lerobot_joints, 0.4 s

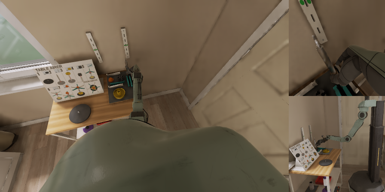R joints 26 27 70 12 -40 50, 804 -263 66, 67 37 -64, 45 -89 -4, 25, tips 20 26 148, 20 87 150, 8 52 89, -13 48 80. Torso joints 572. Base. Camera 89 -33 797, 45 -25 -86, -49 -87 0
{"j1.pos": 25.9, "j2.pos": 26.6, "j3.pos": 70.2, "j4.pos": 12.3, "j5.pos": -40.1, "j6.pos": 50.5, "grip.pos": 22, "thumb_x.pos": 19.9, "thumb_y.pos": 25.6, "thumb_z.pos": 148.5, "index_x.pos": 19.6, "index_y.pos": 86.6, "index_z.pos": 150.0, "middle_x.pos": 7.9, "middle_y.pos": 52.5, "middle_z.pos": 89.4, "ring_x.pos": -13.2, "ring_y.pos": 48.4, "ring_z.pos": 79.9, "t1.pos": 572.0, "forward.pos": 0.0, "left.pos": 0.0, "turn_left.pos": 0.0}

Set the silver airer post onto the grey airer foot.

{"j1.pos": 24.6, "j2.pos": 28.1, "j3.pos": 66.7, "j4.pos": 10.9, "j5.pos": -37.8, "j6.pos": 52.0, "grip.pos": 22, "thumb_x.pos": 19.7, "thumb_y.pos": 25.9, "thumb_z.pos": 148.4, "index_x.pos": 20.0, "index_y.pos": 86.7, "index_z.pos": 150.1, "middle_x.pos": 7.8, "middle_y.pos": 52.5, "middle_z.pos": 90.2, "ring_x.pos": -13.5, "ring_y.pos": 48.4, "ring_z.pos": 80.3, "t1.pos": 572.0, "forward.pos": -0.1, "left.pos": 0.0, "turn_left.pos": 0.0}
